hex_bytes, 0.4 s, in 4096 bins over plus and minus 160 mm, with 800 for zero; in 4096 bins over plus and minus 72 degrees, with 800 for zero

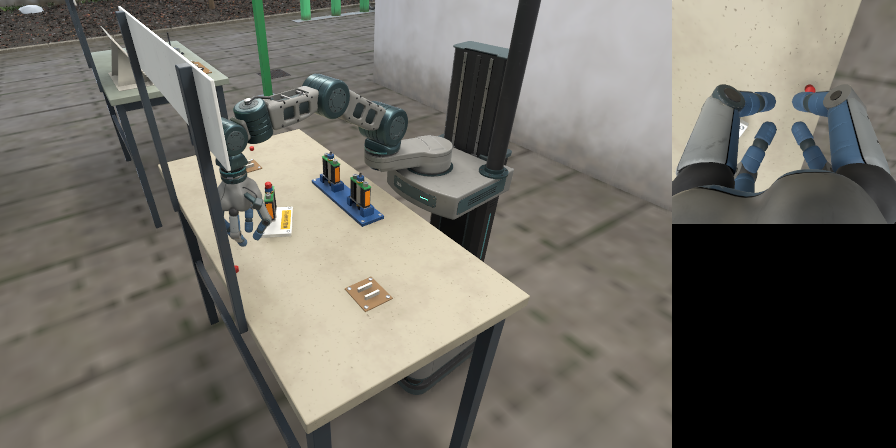R -242 633 856, 1 100 0, -100 1 9, 35, tips 0 -27 158, 27 0 158, 0 27 158, -27 0 157. Base. Camera 732, -1 58 81, 100 2 0

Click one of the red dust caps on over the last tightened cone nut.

94A97094C800800800C7A800800800800800800800800800800800800800800800
